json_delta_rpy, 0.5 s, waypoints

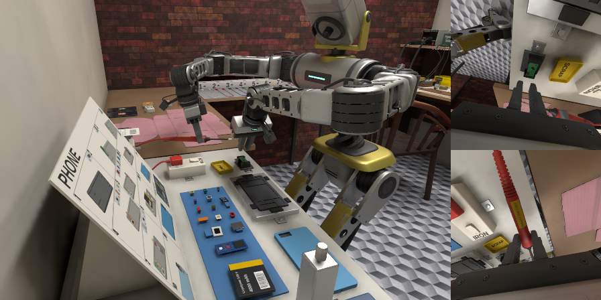R 449 -147 72, -22 5 -97, -26 -97 1, 22. L 338 -40 64, -5 -50 -87, 99 -10 0, 14. Base. Camera 743 719 409, -38 -84 -39, -91 41 0

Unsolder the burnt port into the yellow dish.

{"right": {"position": {"x": -21.8, "y": 23.8, "z": 4.3}, "rotation": {"roll": -3.0, "pitch": -12.7, "yaw": -23.6}, "grip": 0.00}, "left": {"position": {"x": 0.0, "y": 0.0, "z": -0.1}}, "base": {"forward": -0.2, "left": 0.0, "turn_left": 0.0}}
